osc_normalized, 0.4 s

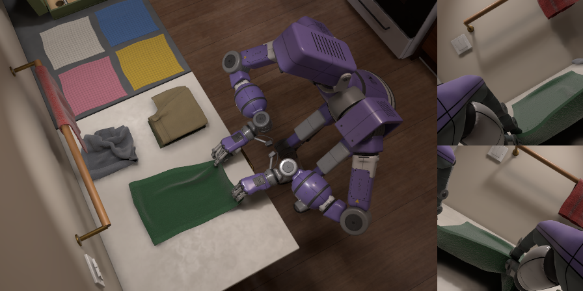R 495 -37 844, 58 11 -81, 81 0 58, 0, tips 22 66 114, 21 80 128, 5 39 121, -12 68 121. L 514 108 859, 58 -11 -81, -81 0 -58, 0, tips 16 -35 125, 22 -50 126, 4 -49 126, -12 -47 122. Base. Camera 823 574 2415, -20 -39 -90, -89 46 0

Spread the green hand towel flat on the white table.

[-0.120, 0.000, -0.054, -0.001, -0.134, -0.004, 1.00, 0.000, 0.000, 0.000, 0.000, 0.000, 0.000, 0.000, 0.000, 0.000, 0.000, 0.000, 0.000, -0.128, 0.002, -0.042, 0.001, -0.137, 0.000, 1.00, 0.000, 0.000, 0.000, 0.000, 0.000, 0.000, 0.000, 0.000, 0.000, 0.000, 0.000, 0.000, 0.000, 0.000, 0.000]
